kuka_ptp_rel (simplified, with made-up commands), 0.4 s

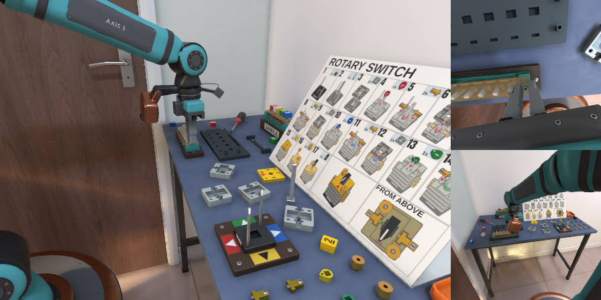R joints -26 -5 118 0 66 -169, 528 226 832, 0 0 -100, 25 -97 0, 11. Camera 488 -516 1119, 17 90 -40, 98 -19 0

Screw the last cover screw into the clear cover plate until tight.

PTP_REL {A1 -0.19, A2 -0.02, A3 0.02, A4 -0.47, A5 -0.05, A6 0.10}
GRIP(0.5)
